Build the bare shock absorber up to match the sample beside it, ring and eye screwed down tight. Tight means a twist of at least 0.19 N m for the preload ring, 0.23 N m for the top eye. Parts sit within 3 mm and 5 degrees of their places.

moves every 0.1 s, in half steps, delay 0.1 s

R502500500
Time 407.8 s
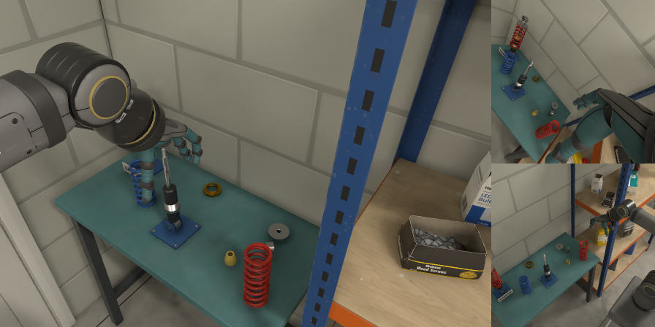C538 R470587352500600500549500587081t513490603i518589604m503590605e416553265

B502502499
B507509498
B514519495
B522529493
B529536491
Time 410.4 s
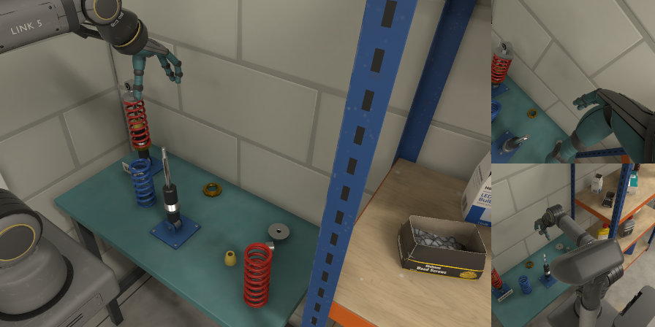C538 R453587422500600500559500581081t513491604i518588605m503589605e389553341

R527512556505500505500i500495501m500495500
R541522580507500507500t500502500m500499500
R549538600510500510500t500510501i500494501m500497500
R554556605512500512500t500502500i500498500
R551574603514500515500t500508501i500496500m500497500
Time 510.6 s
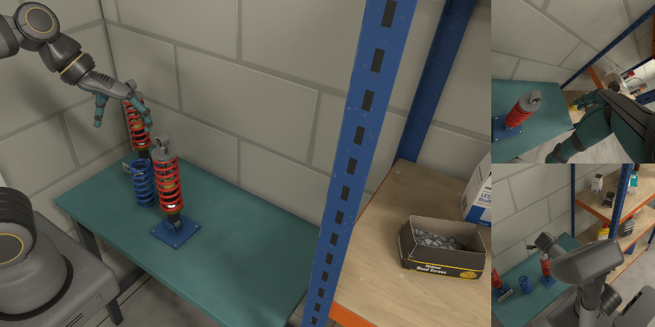C538 R437599405500600500600500497081t513490603i518589604m504589606e366560340

done
